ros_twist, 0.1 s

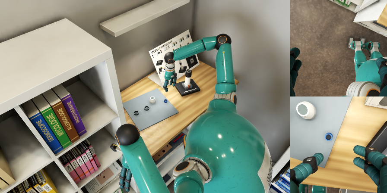R 425 -347 133, 0 0 -100, -14 -99 0, 52, tips 0 -35 146, 12 33 147, -12 34 147. L 265 339 345, 1 -1 -100, 0 -100 1, 126, tips 0 75 145, 12 -74 147, -12 -74 147. Base. Camera 11 621 1120, 38 -59 -71, -87 -48 -6

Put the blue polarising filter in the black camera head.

right_twist: {linear: {x: 0.038, y: 0.072, z: -0.154}, angular: {x: 0.02, y: 0.01, z: 0.43}}
right_gripper: {position: 0.052}
right_thumb: {thumb_x: 0.000, thumb_y: 0.000, thumb_z: 0.000}
right_index: {index_x: 0.000, index_y: 0.000, index_z: 0.000}
right_middle: {middle_x: 0.000, middle_y: 0.000, middle_z: 0.000}
left_twist: {linear: {x: 0.000, y: 0.000, z: 0.000}, angular: {x: 0.00, y: 0.00, z: 0.00}}
left_gripper: {position: 0.126}
left_thumb: {thumb_x: 0.000, thumb_y: 0.000, thumb_z: 0.000}
left_index: {index_x: 0.000, index_y: 0.000, index_z: 0.000}
left_middle: {middle_x: 0.000, middle_y: 0.000, middle_z: 0.000}
cmd_vel: {linear: {x: 0.000, y: 0.000}, angular: {z: 0.00}}
